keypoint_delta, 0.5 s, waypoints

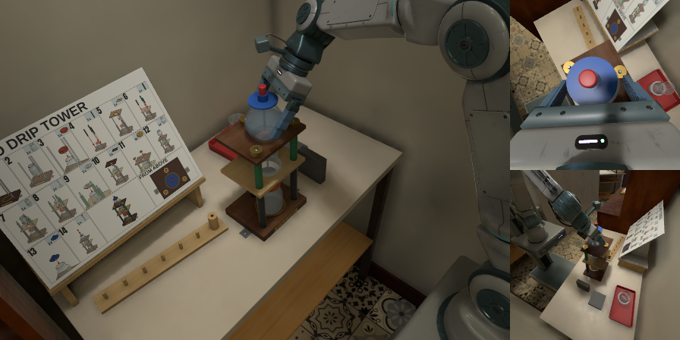R -17 538 693, -51 84 -21, -38 0 92, 103. Camera 844, -5 70 71, 100 7 0

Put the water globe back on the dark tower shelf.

R501475500502501496498501504
